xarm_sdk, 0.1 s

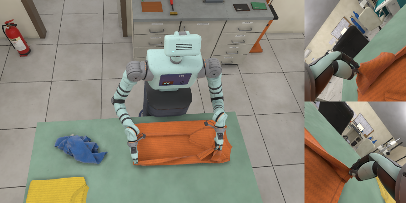R 487 -269 880, 32 -1 -95, 95 -1 32, 0, tips 17 37 103, 19 49 106, 6 42 104. L 466 239 962, 27 0 -96, -96 0 -27, 0, tips 11 -43 100, 19 -46 105, 2 -46 105. Base. Camera 843 -285 2289, -48 10 -87, 10 99 6
right.set_servo_cartesian([486.9, -269.4, 880.2, 161.6, 0.2, 89.6])
right.set_gripper_position(0)
right.move_thumb(17.3, 37.4, 102.7)
right.move_index(18.7, 48.6, 106.0)
right.move_middle(6.4, 41.7, 103.6)
left.set_servo_cartesian([466.0, 238.7, 962.2, -164.2, 0.0, -90.3])
left.set_gripper_position(0)
left.move_thumb(10.7, -42.6, 100.3)
left.move_index(18.6, -45.9, 105.2)
left.move_middle(1.7, -45.8, 104.9)
base.move(0.0, 0.0, 0.0)

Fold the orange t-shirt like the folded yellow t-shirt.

right.set_servo_cartesian([479.1, -268.4, 876.9, 159.6, 0.2, 89.6])
right.move_thumb(18.1, 67.7, 83.0)
right.move_index(15.6, 20.7, 90.5)
right.move_middle(3.8, 33.3, 98.6)
left.set_servo_cartesian([436.2, 238.7, 952.0, -162.7, 0.0, -90.3])
left.set_gripper_position(4)
left.move_thumb(18.0, -67.2, 83.4)
left.move_index(15.6, -22.1, 91.2)
left.move_middle(4.5, -33.8, 98.3)
base.move(0.2, 0.0, 0.0)
